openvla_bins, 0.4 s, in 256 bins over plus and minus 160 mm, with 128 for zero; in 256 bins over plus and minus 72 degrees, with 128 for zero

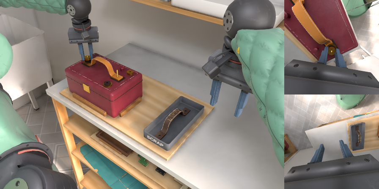R 196 25 599, 1 78 62, -77 -40 50, 50. L -226 -157 1056, 1 78 63, -100 7 -7, 23. Camera 708, -1 -78 -63

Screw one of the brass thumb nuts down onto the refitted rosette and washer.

128 128 128 128 128 128 117 128 128 128 128 195 182 0
